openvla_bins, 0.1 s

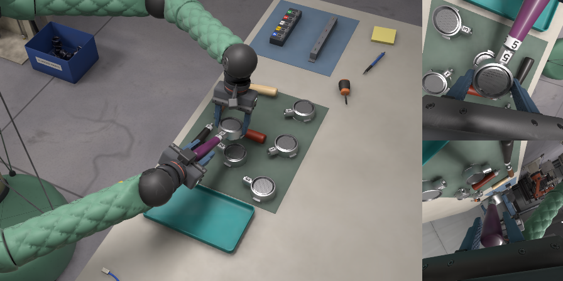R -21 25 1456, 52 -40 75, -77 -60 21, 39. L 56 -42 1557, -8 77 64, -93 -29 23, 69. Camera 1291, -3 -64 -77

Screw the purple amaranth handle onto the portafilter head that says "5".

128 128 129 104 147 94 91 128 128 128 128 128 128 137
